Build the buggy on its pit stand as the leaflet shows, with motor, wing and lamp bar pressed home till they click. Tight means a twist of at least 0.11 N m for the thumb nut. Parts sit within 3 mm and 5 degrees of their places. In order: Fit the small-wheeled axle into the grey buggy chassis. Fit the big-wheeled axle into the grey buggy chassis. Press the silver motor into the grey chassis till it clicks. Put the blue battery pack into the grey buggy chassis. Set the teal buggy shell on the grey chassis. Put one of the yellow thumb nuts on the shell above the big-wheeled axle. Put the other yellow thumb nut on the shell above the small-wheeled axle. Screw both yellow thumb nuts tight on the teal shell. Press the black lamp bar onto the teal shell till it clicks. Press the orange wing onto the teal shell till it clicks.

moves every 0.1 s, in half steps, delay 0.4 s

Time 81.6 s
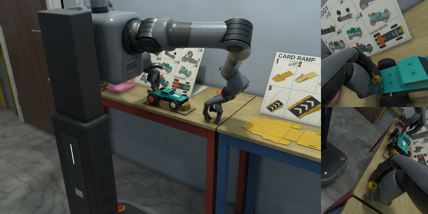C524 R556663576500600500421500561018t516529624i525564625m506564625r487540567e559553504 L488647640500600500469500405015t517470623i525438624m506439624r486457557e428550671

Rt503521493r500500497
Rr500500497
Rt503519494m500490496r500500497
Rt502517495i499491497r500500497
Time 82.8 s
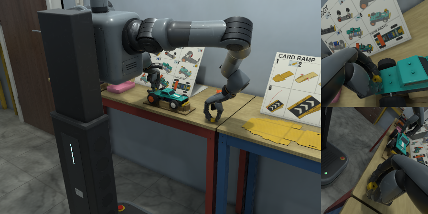C524 R556659576500600500420500560016t516529623i525561625m506562624r487541557e559551503 L488647640500600500469500405015t517470623i525438624m506439624r486457557e428550671

R473462530500436500500
R473462532498434500500t501513496r500501500
R471464532498434500500
R468466534500436500500
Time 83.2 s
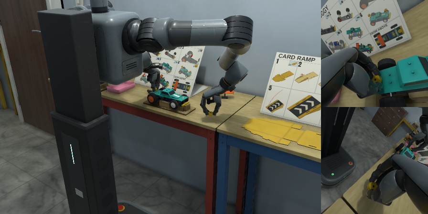C524 R552652581500600501404500529015t517530623i525561625m506562624r487542556e561552509 L488647640500600500469500405015t517470623i525438624m506439624r486457557e427550671

R468468537500436500500
R468474537500434500500t502515495e509514570
R466478539500434500500t502516495i499492497e507510574
R463484541500436500500m500492497
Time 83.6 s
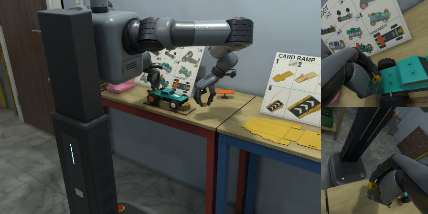C524 R546644587500600500402500479015t516529623i525561625m506562624r486543556e564556520 L488647640500600500469500405015t517470623i525438624m506439624r486457557e428550671

R461488541500436500500t502518495i499491497m500491497
R461496541500436500500t503519494i499490497m500491496
R461502541500434500500m500490496
R461506542500436500500m500491496e479516582
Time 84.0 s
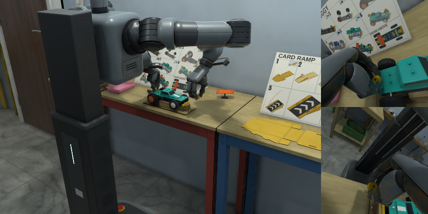C524 R538638596500600501425500434015t516530623i525561624m506562624r486543556e565559536 L488647640500600500469500405015t517470623i525438624m506439624r486457557e427551671

R463510541500438500500t502517495i499491497e476510577
R468516534500446500500e477492567
R476518523500456500500t502516495i499492497m500492497e480492553
R488516514502468500500t502515495e487500528
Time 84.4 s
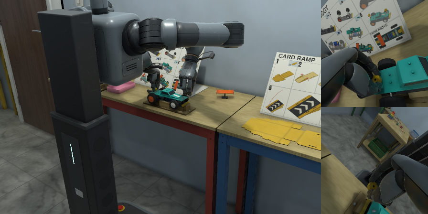C524 R530637605500600500466500406015t516530623i525561625m506561625r486543556e562563554 L488647640500600500469500405015t517470623i525438624m506439624r486457557e427550671

R493514505502478500500t502515496e491504517
R498508502
Rt502517495
hold
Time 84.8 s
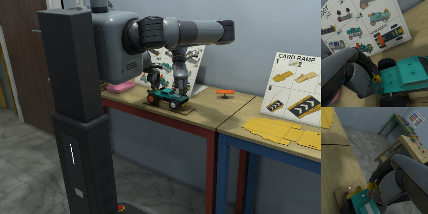C524 R524641612500600499503499400015t516530623i525561624m506562625r486543556e558563565 L488647640500600500469500405015t517470623i525438624m506439624r486457557e428550671

hold
R507504509
R514506516
R510504514500498500500
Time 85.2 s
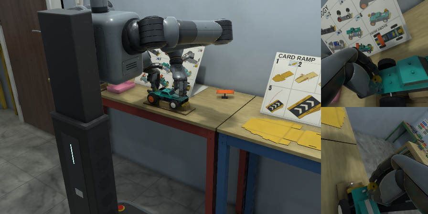C524 R523642612500600500510500400015t516529623i525561624m506561625r486543556e557563566 L488647640500600500469500405015t517470623i525438624m506439624r486457557e428550671

R503502507
R502506502
R500510500
R500512500
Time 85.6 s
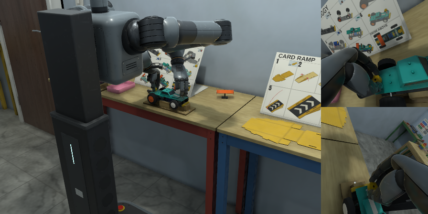C524 R525643615500600500510500401015t516529623i525561624m506561625r486543556e557564567 L488647640500600500469500405015t517470623i525438624m506439624r486457557e428550671

R500512500
hold
hold
hold
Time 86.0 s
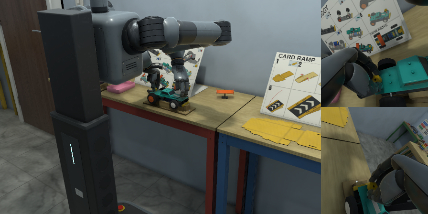C524 R525645615500600500511500401015t516529623i525561624m506561625r486543556e556565568 L488647640500600500469500405015t517470623i525438624m506439624r486457557e428550671

R500500500496526499500 L498500498502526498500
R498500502494556499500 L499500496505556497500e471476506
R498500502496582499500 L499502496504582499500e437480512
R500500500498600500500t503516495 L500502498502600500500e423464510
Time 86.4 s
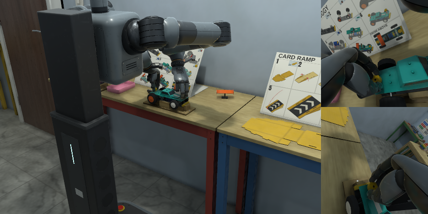C524 R525646615500600500511500401015t516529623i525561624m506561625r486543556e556565568 L488647640500600500469500405015t517470623i525438624m506439624r486457557e428550671

R500500500500608500500e525496441 L500500498500608500500t503484496m500509496
R500500502500610500500 L500500498500610500500
R500500502500610502500 L500502498500612500500
R498500500502610502500e522484410 L500502498500612502500
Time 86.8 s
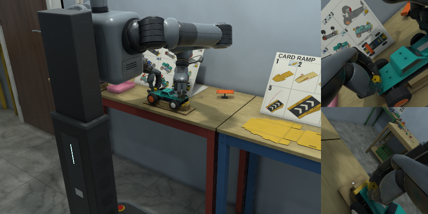C524 R525646615500600497454497411015t516530623i525561624m506562625r486543556e559567563 L488647639502600502422503437015t517470623i525439624m506439624r486457557e416544673

R498500500502610500500 L500502498500610502500
R498500502500608500500 L500502498500610502500t501484496i500505499m500507497
R498498502500604502500 L502502498500604502500t501485496m500506498
R500500500500598500500t502518494i499491497m500492496e499464429 L502502498498598502500t501486496m500505498
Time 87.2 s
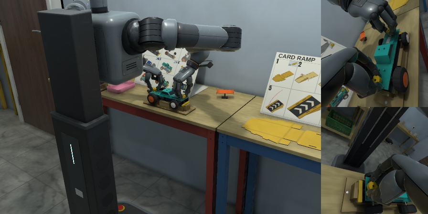C524 R525646615498600499403498475015t517530623i525561624m506561625r486543556e564565546 L488647639503600500401503516015t517471624i525440624m506440624r486457557e404539672

R500500500500584500500 L504502499498584502500t500487497i500504499
R500500502502570500500 L505502497500568502500t500489497m500504498
R498498502502560500500 L505502497500560500500
R498498502502558500500e489532452 L505502497500560500500t500490497i500504499e529510498
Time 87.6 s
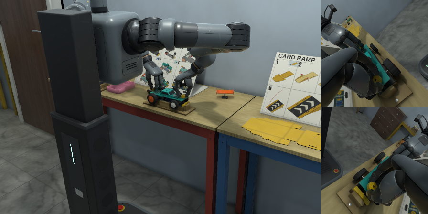C524 R525646615499600500419499558015t517530623i525561624m506561624r486543556e565558528 L487647639502600498449503586015t518471624i525439625m506440624r486457557e408545673

R498498502502560502500 L505502497500562502500e556512491
R498498502500564500500 L507502497500564502500t500487496
R498498502500568500500 L507502497500566500500t500484495i500506498m500506497
R500500502500580500500 L505502495500578500500t499483495i500507497
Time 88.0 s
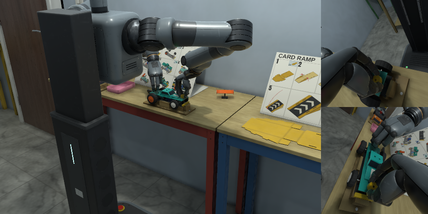C524 R525646615499600502449498586015t516529623i525560624m506561624r486543556e564559518 L487647639501600498489502599015t518471624i525439625m506440624r486457557e418548673

R500500502500596498500 L505502495502596502500t499482495i500508497m500507497
R502498502500608498500 L507500495502606502500t499481494i500508497e590494457
R502498502500612498500 L507500493502610500500m500508497
R502498502500600498500 L505500493502598500500i499509497
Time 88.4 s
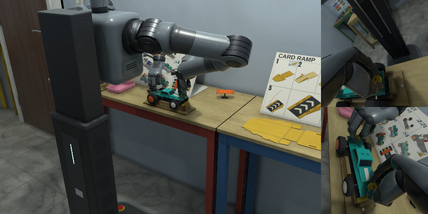C524 R525646615499600502499498600015t516529623i525560624m506561624r486543556e560572510 L487647640500600497541503591015t518471623i525439624m506440623r486457557e432549669

R500498502498580498500 L505500493500578500500
R500498500498550498500 L505500493500550500500
R500498500498522500500 L505502493500520500500
hold
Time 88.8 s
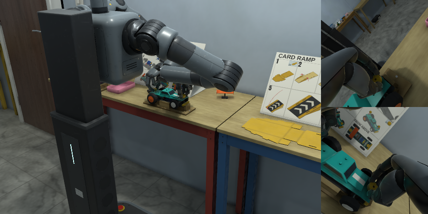C524 R525646615501600503570497571015t516529623i525560624m506561624r486543556e552596517 L487647640498600499593502536014t518470623i525438624m506440624r486457557e448547661

hold
R500500500498498498500t503513497i500494499m500494498 L504500499t499487496i500507498m500507497
R498500498498496498500t501504499i500498499m500498499 L502500502500496498500t500496499i500502499m500502499
R498500498498496500500t500499500i500501500m500501500 L504500503t500501500i500499500m500499500
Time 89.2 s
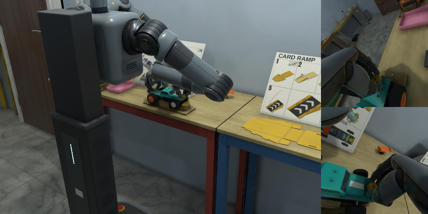C524 R525646615502600502585497553015t515529623i525560624m506561624r486543556e549603522 L487647640497600500599503514014t518469623i525438624m506439624r486457557e451545659

R498500498500492500500t500499500m500501500 L502500500500492500500t501501500i500499500m500499500
R500498498500472500500t500499500i500502500m500502500 L500500498498472500500t501501500i500498500m500499500
R500498498500448500500t500498500i500502500m500502500e530442460 L500500498498446498500t500502500i500498500m500498500
R500500498500420500500t500495500i501507500m500506500r500499502 L498500500498420498500t500505500i501494500m500493500r500501502
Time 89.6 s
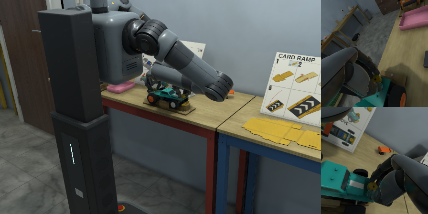C524 R525646615503600501584497555018t516528623i525562624m506562625r486543556e549602522 L488647641497600500599502516017t517471623i525437624m506438624r486457557e451545659

R498502498500400502500t500495500m500506500r500499505 L496500501498400498500t500506500r500501505e440510537
R498502498500392502500t501498500r500499505 L496500501498390498500t499503500r500501505
R498500498502392502500r500499505 L496500501498392500500t499500500r500501505
R502498498502406502500t501501500r500499505 L496500499498408500500r500501505
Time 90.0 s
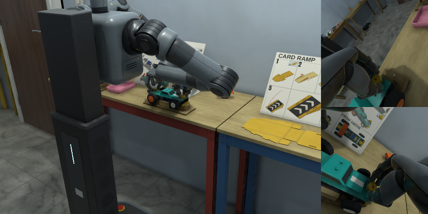C524 R525646615502600502549498587027t516524623i525567625m506567625r487542558e554591514 L487647640498600498580502560026t518475623i525432624m506433624r487458558e445548663

R504498499502424502500r500499504 L498500498498424498500r500501504
R504500499502434502500 L498500498498432498500
R504500499500438502500 L498500498498434498500e442492511
R504500501500440502500r500500501 L498500498498438498500
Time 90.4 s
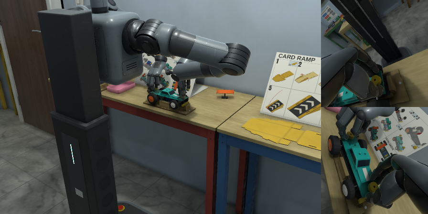C524 R524646614501600502483498599030t517523623i526570625m506570625r487541564e561570510 L487647640499600498526502597030t517477623i526430624m506430624r487459564e428549671

R502500500500440500500 L498498500498440498500
R502500500498436500500 L498500500498438498500
R502500500498420500500e506524552 L498500498500422498500
R498500502498404502500 L499500496500406498500
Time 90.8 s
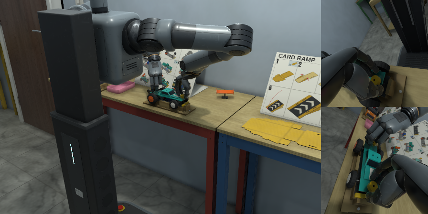C524 R525646615499600502440497580030t517523623i526570625m506570625r487540566e564558519 L487647640500600498476502597030t517476623i526430624m506430624r487460566e416547673

R498498502499394504500 L501500494498396498500
R498498502500390502500 L503500494499392496500
R500500502498388500500e487524599 L505498497499392496500e515472496
R500500502498388500500 L504498499499392496500e514508502
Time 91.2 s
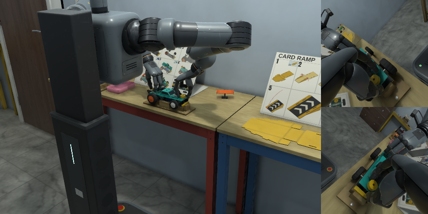C524 R526646615499600501405498532030t517523623i526570625m506570625r487540567e565561531 L487647640502600499426502567030t517476623i526430624m506430624r487459566e404544673

R498500502498390500500e475506593 L500500498500390498500e507556509
R498500502498390500500e472496589 L498502498502390502500
R498498502498388500500 L498502498500390502500
R500500500498390500500e475494559 L503500496502394500500
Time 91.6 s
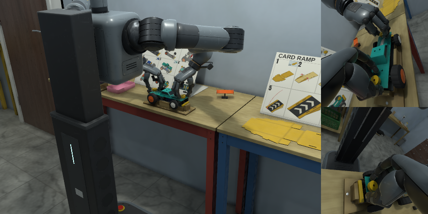C524 R525646615498600500413498452030t517523623i526570625m506570625r487540567e563567551 L488647639504600499401504491030t517476623i526430624m506430624r487459566e404540673

R500500498500408498500 L505500497502410500500
R500500498500430498500 L505500497502432500500
R498500498498458498500 L503500496502460500500
hold
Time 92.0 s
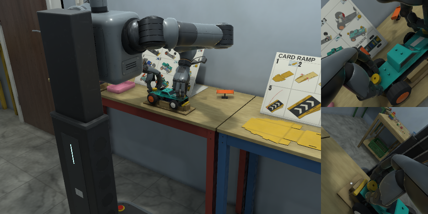C524 R525646615499600498477497403030t517523623i526570625m506570625r487541567e557566566 L488647639502600501440502420030t517476623i526430624m506430624r487459566e415554674

R498500500
hold
hold
hold
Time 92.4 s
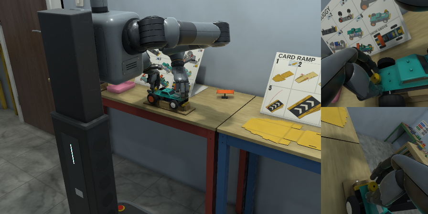C524 R525646615501600497511497401030t517523623i526570625m506570625r487541567e555566570 L488647639501600502470503405030t517476623i526430624m506430624r487459566e422561672

R500500500500502500500t500504500i500495500m500495500 L500498500t500495500i500504500m500504500
L500498502500502500500
R500500498500504502500t500504500i500495500m500495500 L500498502500504500500i500504500m500505500
Rt500503500i500495500m500495500 L500500500500504500500t500496500i500504500m500505500
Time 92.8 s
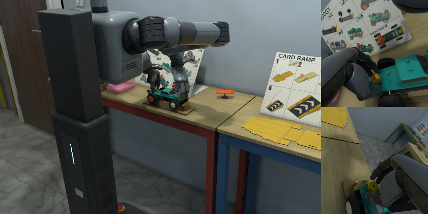C524 R525646615501600497510497401030t517523623i526570625m506570625r487541567e555566570 L488647639501600503469503405030t517476623i526430624m506430624r487459566e422561672

R500500500500504500500t500503500 L500500500500504500500i500504500m500505500
R500500500500508500500i500499499m500499499 L500500500500508500500t500501500i500500499m500501500
R500500500500528500500t501510497i500496498m500496497r500500497 L500500500500528500500t501494498i500502499m500503498r500500499
R500500500500554498500t502517495i499492497m500493496e508500485 L498500500500554500500t501486496i500506498m500506497r500500497e462466508
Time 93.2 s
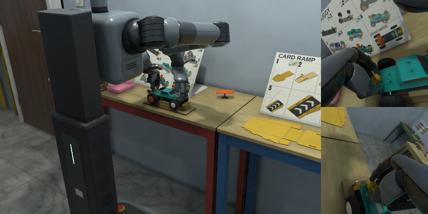C524 R525646615500600497508497400020t517527623i525564625m506564625r487541567e556566569 L488647639501600503467503406020t517471623i525435625m506435625r487459566e422561672

R500498500500580498500t502517495m500492497r500500497 L498500500500580500500t502481494i499509498m500508497
R500498500500598500500i499490497m500491497r500500497 L498500500500600500500t501483495r500500497e424444504
R500498500500606500500r500500497 L496500499502608500500i499509498m500508497r500500497
R500498500500610500500t502516495r500500497e525492429 L496500497502610502500e440450495
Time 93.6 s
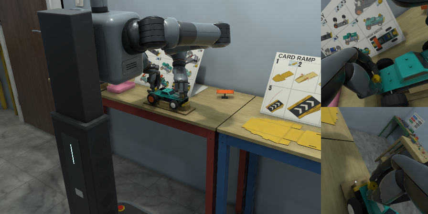C524 R525646615500600497486497401016t517530623i525563624m506562624r487541564e556566567 L488647639502600502447503415017t517470623i525436624m506437624r487459565e417557673

R500498500500610502500r500500497 L498500498500610502500r500500497
R500498500500608502500 L498500500498610502500
R498498500500608500500r500501497e516474407 L498500502500610502500t502482494i499507498r500499497
R498498500500608500500 L498500502500610502500
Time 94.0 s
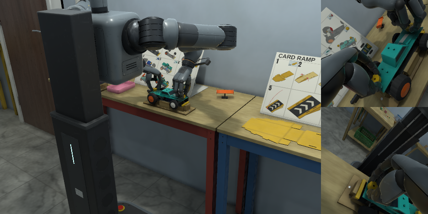C524 R525646615499600498420498441016t517530623i525562624m506562624r487541561e562566555 L488647639503600502403503477015t517469623i525437624m506437624r487459561e402546673

R500498500500600500500 L500500502500602502500
R500500498500594500500m500493497r500501499 L502500502500594502500r500499499
R500500498502582500500 L502500502500584502500e563510498
R500498498502568500500 L502500500500570502500
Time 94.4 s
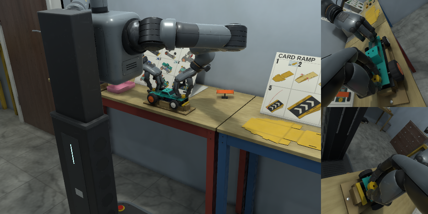C524 R525646615498600500402498519016t517530623i525562624m506561624r487541557e565561535 L487647639503600499418503557015t516469623i525437624m506438624r487459558e404540673

R498498500500560500500 L502500500502560502500
R496498499500556500500e491528454 L502498500502556502500e531502497
R498498500500560498500 L502498500502560502500e556510489
R498500500500564498500 L502500500502566502500
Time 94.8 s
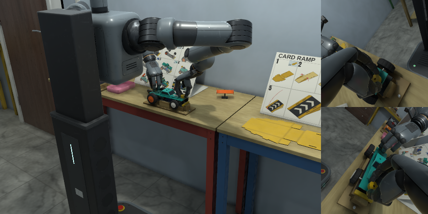C524 R525646615498600501432498573016t517530623i525562624m506562624r486542556e565556523 L487647640502600497468503595015t517469623i525437624m506437624r486458557e417542672

R500500500502568498500 L502500500502568502500
R500502502500580498500 L504500501502578500500
R502500502500596498500 L502500500502594500500e579496464
R502498502501608496500 L502500498502606502500
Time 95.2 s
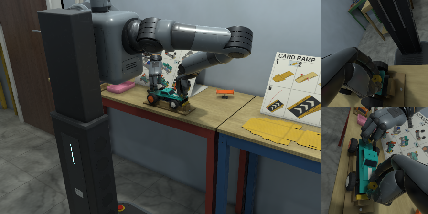C524 R525646614498600501472498596015t517530623i525562624m506562624r486542556e562565513 L487647640500600497514503599015t517469623i525437624m506438624r486458557e428544670

R504498503499610496500 L504498499504610503500
R504498503498598498500e464602561 L504498499502596500500
R500500500499578496500 L502500498502576500500
R500500500499550496500 L500500498502548500500
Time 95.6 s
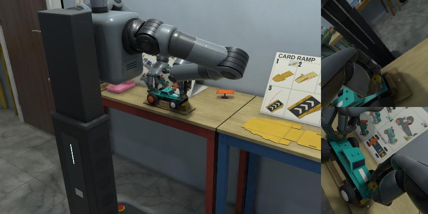C524 R524646615500600502540498592015t517530623i525562624m506562624r486542556e557584511 L487647641499600498574503567015t517469623i525437624m506438624r486458557e444544663

R500500500498522498500 L500498498502520500500
hold
Rt501511497i500495499m500495499r500501500
Lt501484495
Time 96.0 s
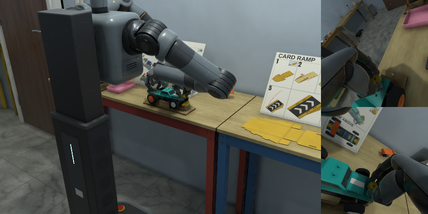C524 R525646615502600502583497555015t517530623i525562624m506562624r486542556e550601521 L488647641498600499599502516015t517469623i525437624m506438624r486458557e453541656

Rt501505499i500498499m500497499 Lt501492498i500504499m500503499
R500498498500498500500t501500500i500500499m500500499r500499500 L500500500500498500500t500501500i500499500m500499500
R500498498500496500500t500499500i500501500 L500500500500496500500
R498498498500496500500t500499500i500501500m500502500 L502498500500496500500t500501500i500499500m500498500
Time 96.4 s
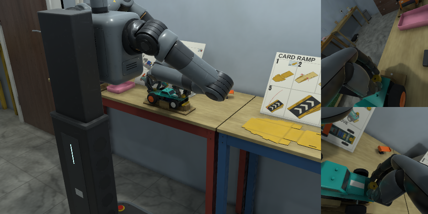C524 R525646615502600502585497553016t517530623i525562624m506562625r486543556e549602522 L488647641498600500599502514015t517469623i525437624m506438624r486458557e454541656

R498498498500482500500t500499500i500502500m500502500 L502500500500480500500t500501500i500498500m500498500
R498498498500458500500t500497500i500503500m500503500e525454469 L498500500500456500500t500503500i500497500m500497500
R500500498500430500500t500496500i500505500m500505500r500499504 L498500502498430498500t500505500i500496500m500496500r500501504
R500500498500406500500t500497500r500498506 L496500501498408498500m500496500r500502506e445510540
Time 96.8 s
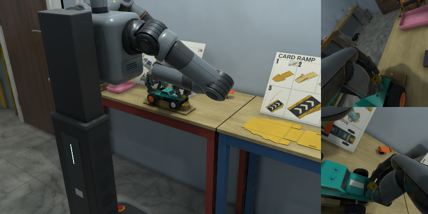C524 R525646615502600502584497555020t517527623i525564624m506563624r486542556e549602522 L488647641497600500599503516019t517471623i525435625m506436624r486458557e454541656

R500500498502392500500i500503500m500503500r500498506 L496500501498394498500r500502506
R498500498502388502500r500499506 L494500501498390498500r500501505
R500498498502402502500 L496500501498402498500r500500504e421498536
R502498500502422502500 L496500501496420497500
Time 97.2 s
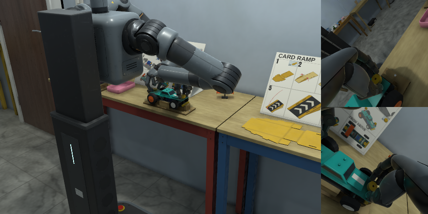C524 R525646614502600502547498588028t517524623i525568624m506568624r487541560e556587513 L488647641498600499579502562028t517475623i526431625m506431624r487459561e446544662

R506498501502432502500r500500501 L496500499498432498500
R506498501500436502500 L498500498498436498500
R504500501500440502500 L498500498498440498500
R502500500500442500500 L498500500498442498500
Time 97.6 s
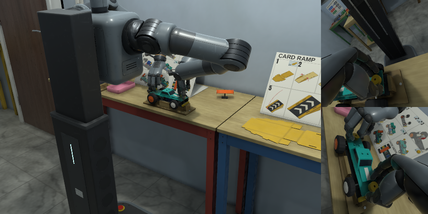C524 R525646614500600502476498597030t517524623i526570624m506570624r487540566e561567511 L487647641500600498518502598029t517476623i526430625m506430624r487460566e430544670

R502498500500442500500 L498500498498442500500
R502500500498432500500e507512544 L498500498500434500500
R502500502498414500500 L499500496500416498500e441488501
R498498502500398502500 L501500496499402496500
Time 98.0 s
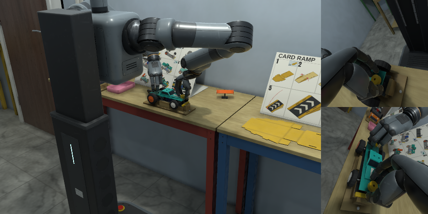C524 R526646614499600502435498576030t517524623i526570624m506570624r487540566e564556521 L487647640501600497471503596029t517476623i526430625m506430624r487460566e417543672

R497496504500392502500 L500500498499394496500
R497498504498390502500 L498500498500392498500
R499498504498388502500 L501498496500392498500
R500500502498388500500e477516598 L503500494500392498500e509532505
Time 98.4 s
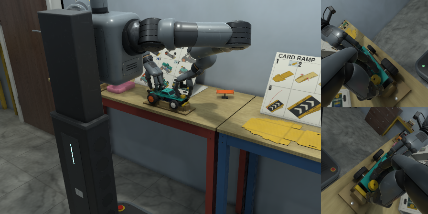C524 R526646614498600501403498524030t517524623i526570624m506570624r487540566e565561533 L487647640502600498421503561029t517476623i526430625m506430624r487460566e405541673

R500500502500388500500e473504593 L503500496500390498500
R499498504500388500500e473490581 L503500496500390498500
R498498502498390498500 L503500496500392498500
R498500502498398498500 L503500496502400500500e584560493
